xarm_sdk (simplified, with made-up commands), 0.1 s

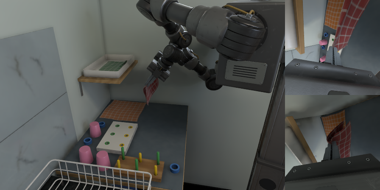R 555 -147 1112, 59 19 -79, -75 -24 -62, 2. L 500 28 1111, 58 19 -79, -75 -24 -61, 2. Base. Camera -3 888 1531, 48 -76 -44, -86 -52 -3
right.set_servo_cartesian([554.6, -146.5, 1112.3, -142.0, -0.1, -72.3])
right.set_gripper_position(17)
left.set_servo_cartesian([500.3, 28.1, 1111.2, -142.2, -0.1, -72.2])
left.set_gripper_position(17)
base.move(0.0, 0.0, 0.0)

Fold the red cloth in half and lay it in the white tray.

right.set_servo_cartesian([571.8, -127.7, 1158.3, -136.3, 0.3, -72.3])
right.set_gripper_position(0)
left.set_servo_cartesian([517.5, 46.9, 1157.3, -136.6, -0.2, -72.2])
left.set_gripper_position(13)
base.move(0.1, 0.0, 0.0)
